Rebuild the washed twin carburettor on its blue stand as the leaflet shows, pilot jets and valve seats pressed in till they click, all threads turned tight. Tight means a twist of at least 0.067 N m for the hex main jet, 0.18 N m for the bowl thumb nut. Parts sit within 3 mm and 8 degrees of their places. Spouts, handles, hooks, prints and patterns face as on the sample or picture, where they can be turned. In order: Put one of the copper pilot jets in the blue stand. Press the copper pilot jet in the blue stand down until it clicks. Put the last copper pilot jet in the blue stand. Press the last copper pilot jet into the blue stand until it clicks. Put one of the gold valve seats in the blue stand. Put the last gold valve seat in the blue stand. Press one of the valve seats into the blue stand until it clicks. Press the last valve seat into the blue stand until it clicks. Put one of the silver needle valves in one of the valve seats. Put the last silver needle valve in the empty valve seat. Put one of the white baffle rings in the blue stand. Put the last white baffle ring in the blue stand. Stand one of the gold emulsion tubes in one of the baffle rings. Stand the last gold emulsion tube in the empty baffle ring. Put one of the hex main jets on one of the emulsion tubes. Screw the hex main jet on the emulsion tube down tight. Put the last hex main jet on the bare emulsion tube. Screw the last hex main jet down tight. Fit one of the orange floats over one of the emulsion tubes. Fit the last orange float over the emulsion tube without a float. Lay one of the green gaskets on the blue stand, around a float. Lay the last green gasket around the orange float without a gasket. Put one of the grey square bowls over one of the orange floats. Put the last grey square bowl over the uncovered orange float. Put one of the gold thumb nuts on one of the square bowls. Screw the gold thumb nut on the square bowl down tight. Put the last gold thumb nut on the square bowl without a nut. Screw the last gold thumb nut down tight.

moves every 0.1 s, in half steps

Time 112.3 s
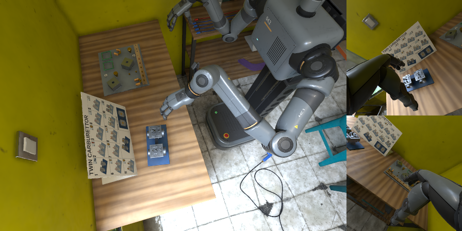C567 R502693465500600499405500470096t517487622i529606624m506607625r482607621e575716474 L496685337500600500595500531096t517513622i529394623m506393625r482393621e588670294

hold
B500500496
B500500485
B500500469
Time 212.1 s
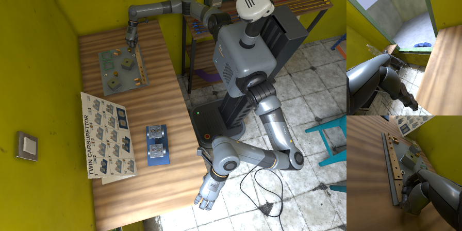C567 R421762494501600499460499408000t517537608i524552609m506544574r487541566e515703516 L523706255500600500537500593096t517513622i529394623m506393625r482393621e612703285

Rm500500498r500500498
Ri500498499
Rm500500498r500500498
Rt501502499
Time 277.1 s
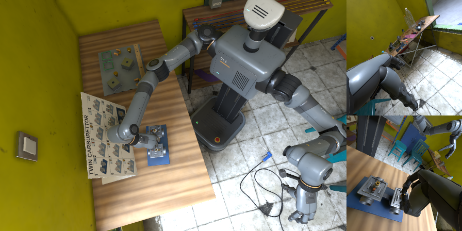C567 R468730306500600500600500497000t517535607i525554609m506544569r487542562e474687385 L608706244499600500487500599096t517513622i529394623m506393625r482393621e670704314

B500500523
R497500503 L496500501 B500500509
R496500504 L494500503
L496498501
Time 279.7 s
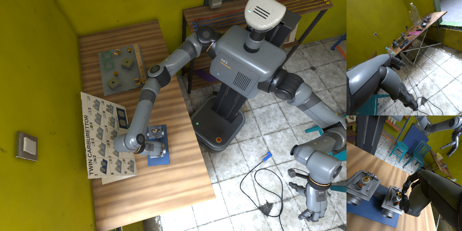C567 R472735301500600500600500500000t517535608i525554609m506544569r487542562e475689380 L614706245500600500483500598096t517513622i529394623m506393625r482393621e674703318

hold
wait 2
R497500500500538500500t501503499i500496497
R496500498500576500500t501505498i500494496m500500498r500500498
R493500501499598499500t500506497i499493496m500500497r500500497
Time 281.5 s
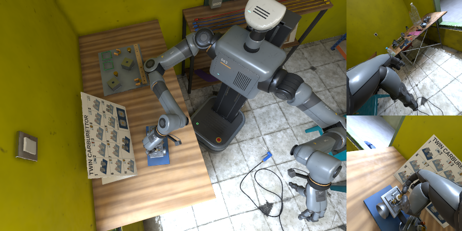C567 R470735303501600499408501461000t517535608i524553609m506545564r486543557e467706400 L614706245500600500483500598096t517513622i529394623m506393625r482393621e673703318

R504500502503594500500e538488421
R507500499503586500500e513420430
R504500499503584500500e505376438
R503498500503576500500e516388447
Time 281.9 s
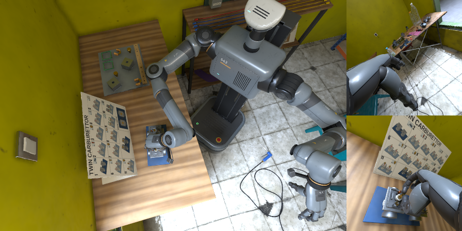C567 R470735304501600500402501519000t516535608i525554609m506545564r486543557e472692386 L614706246500600500483500598096t517513622i529394623m506393625r482393621e673703318

R501498499501546501500e517436465
R500498497500516500500
hold
Rt503507497
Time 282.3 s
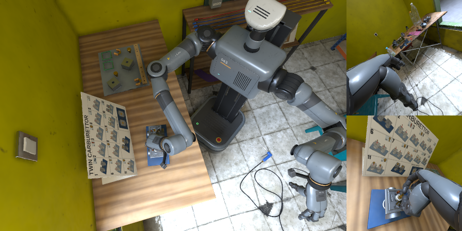C567 R471735304500600500411500545000t515535608i524553609m506545564r486543557e474685382 L614706245500600500483500598096t517513622i529394623m506393625r482393621e674703318

hold
hold
R500502497501496499500t502503499i500497498e500490497
R500504497501486499500t499500500i500499500e494476505
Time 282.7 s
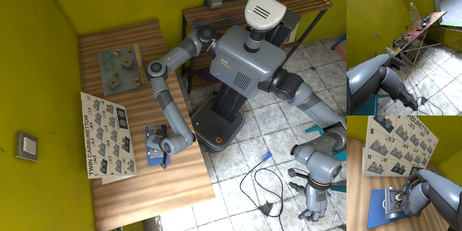C567 R471735304500600500410500544000t516535608i525553609m506545564r486543557e473684382 L614706246499600500483500598096t517513622i529394623m506393625r482393621e673703318

R499504496500456500500t500499500i500501500e479454525 Le501500501
R499504496501422499500t500498500i500502500e466448548
R497502500501400499500t500497500i500503500
R496500501500390500500t500496500i500503500
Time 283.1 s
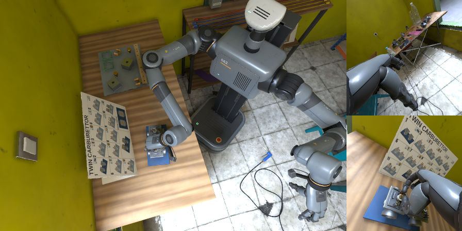C567 R471736303500600501400500505000t515534608i525555609m506545564r486543557e467675391 L615707245499600500483500598096t517513622i529394623m506393625r482393621e674703318

R496500498500384500500i500503500
R497500497500384500500t501499500i500503500m500499504r500499504
R499500496500382500500t501502500m500499507r500499505
R500498497499386499500t501502500m500499507r500499505e485490563
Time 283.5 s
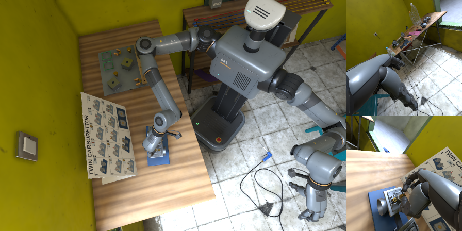C567 R470736302500600502440501420003t516531608i525559609m506544568r487542560e460674410 L614706245499600500483500598096t517513622i529394623m506393625r482393621e674703318

R497494497499400499500t501502500m500500506r500499505
R496492496497414500500m500500504r500499505
R496494496497420500500
R499498496499424499500m500500502
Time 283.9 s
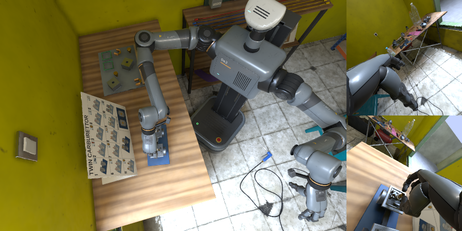C567 R470736302500600501498501400002t517533608i525559609m506543574r487540566e459672415 L614706245499600500483500598096t517513622i529394623m506393625r482393621e674703318

R502500496500422500500
R504500496500418500500e502562465
R504502499500408500500e513582444
R503506503501398499500
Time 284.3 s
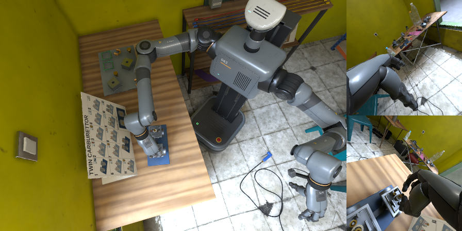C567 R471736301500600500563500422002t517533608i525559609m506543575r487540567e460683407 L614706245499600500483500598096t517513622i529394623m506393625r482393621e674703318

R504502502500400500500
R507500499500416500500
R506498500501452501500
hold
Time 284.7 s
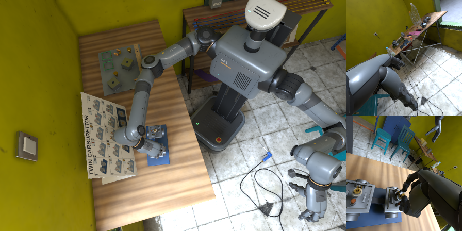C567 R472736301502600500595498470002t517533608i525559609m506543575r487540567e467686391 L615707245500600500483500598096t517513622i529394623m506393625r482393621e674703318

R497498503501498501500
hold
hold
hold
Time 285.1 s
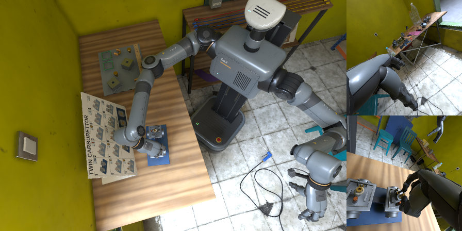C567 R471736301501600500596499471002t517533608i525559609m506543575r487540567e468686391 L614706245500600500483500598096t517513622i529394623m506393625r482393621e674703318

hold
hold
R501500501499504501500t501503500i500497500
R500502500500512503500t500505500i499494500
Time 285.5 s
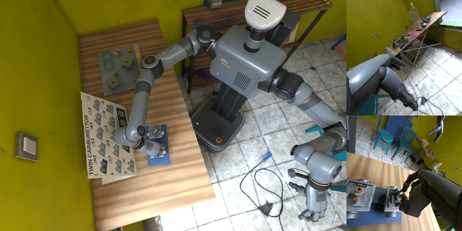C567 R471736301501600500595499470001t517534608i525559609m506543575r487540567e467686391 L614706245500600500483500598096t517513622i529394623m506393625r482393621e674703318

R497502500501544501500e476494547
R497500500500576500500t500499500i499494499
R497502503499590499500t501500499i500498498
R496502504497596500500t501503498i500496497m500500498r500500498
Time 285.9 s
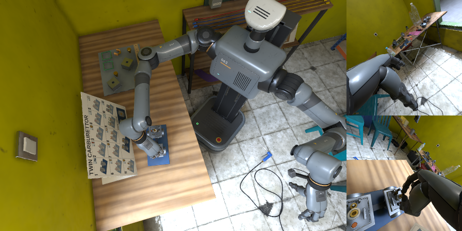C567 R471736301499600501576501435000t517535608i525554610m506543575r487540567e461684405 L614706245499600500483500598096t517513622i529394623m506393625r482393621e674703318

R496502504497592500500t502505497i500496496m500500497r500500497e481468567
R497500503497588500500t501506498i499494497m500500497
R499500501499584499500m500500497r500500497e493494531
R500500503500584500500m500500497r500500497
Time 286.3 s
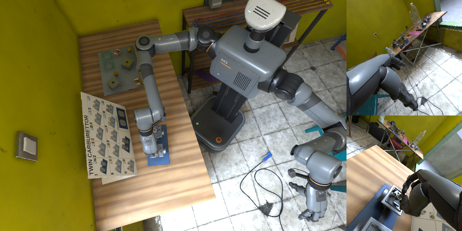C567 R470736302500600501511501401000t517536607i525555610m506544571r487540563e458680416 L614706245499600500483500598096t517513622i529394623m506393625r482393621e673704318

R500500503500588500500i499493496m500500497r500500497
R500502503499592501500m500500497r500500497
R500502503499602501500
R500502503500612500500m500500497r500501497
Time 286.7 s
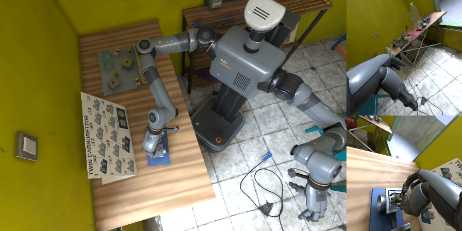C567 R470736303500600500444500417000t517536608i525555610m506544568r487540560e459683412 L614706245500600500483500598096t517513622i529394623m506393625r482393621e673704317

R501502501500616500500e525512416
R501502501501616501500m500500497
R503502503501616501500t502506497m500501498r500501499
R504502502501612501500e550490404
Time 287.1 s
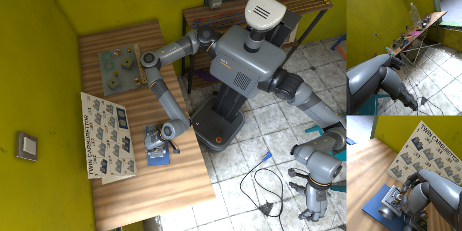C567 R470736303501600499401501490000t517535608i525555610m506544565r487542557e466687394 L614706245500600500483500598096t517513622i529394623m506393625r482393621e674703318

R503502500503600500500e548454419
R503500500501578501500e540450438
R501498499501542501500
hold
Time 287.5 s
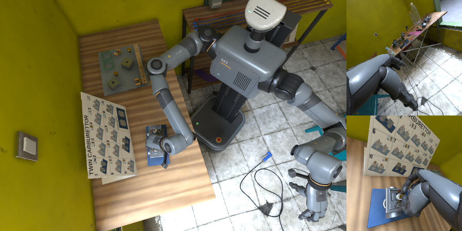C567 R471736304500600500410500543000t517535607i525555610m506545564r487542557e473679381 L615706245499600500483500598096t517513622i529394623m506393625r482393621e674703318

hold
hold
R500500500500496500500t501504498i500496497e500488500 Le500500500
R499500499500486500500t500501500i500499500e496474507
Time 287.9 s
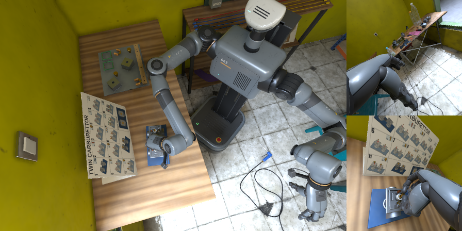C567 R471736304500600500410500544000t517535607i525555610m506545564r487542557e473678381 L614706245500600500483500598096t517513622i529394623m506393625r482393621e674703318

R497500497500456500500t500499500i500501500
R497500497501424501500t500498500i500502500e466474551
R497500500503400500500t500497500i500503500
R496500501501390499500t500497500i500503500
